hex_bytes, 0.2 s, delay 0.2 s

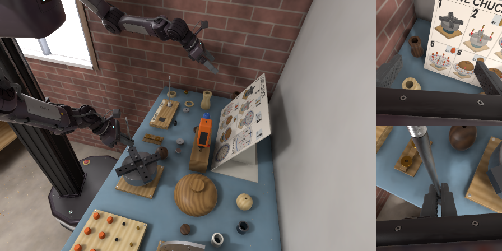R -192 620 556, 62 76 18, 28 0 -96, 5. L 139 383 825, 78 63 2, 3 0 -100, 110. Base. Camera 680, 5 67 74, 100 -8 0

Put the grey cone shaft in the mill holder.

95C69886F7D07FC83CFFE800800800800800800000800800800
